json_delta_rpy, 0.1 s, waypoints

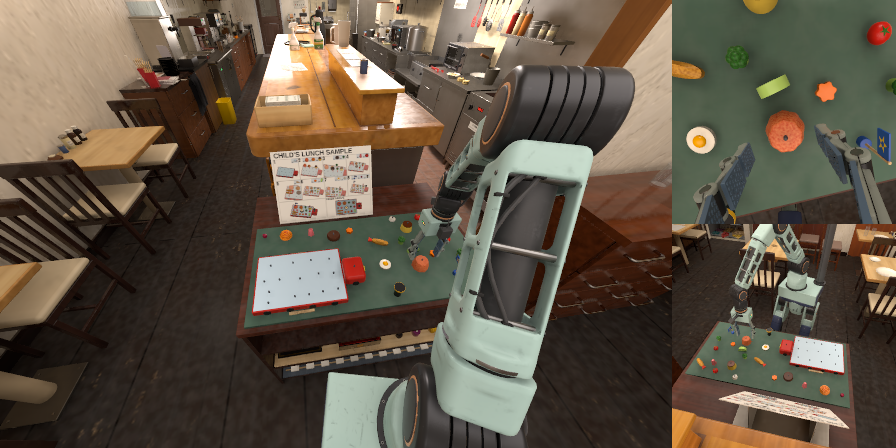R 496 -123 87, -1 -1 -100, 23 -97 0, 77. Base. Camera 0 142 707, 70 6 -71, 8 -100 0

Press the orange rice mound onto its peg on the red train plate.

{"arm": {"position": {"x": 0.2, "y": -1.1, "z": -39.6}, "rotation": {"roll": 0.3, "pitch": -0.1, "yaw": -0.2}, "grip": 0.55}, "base": {"forward": 0.1, "left": 0.5, "turn_left": 0.0}}
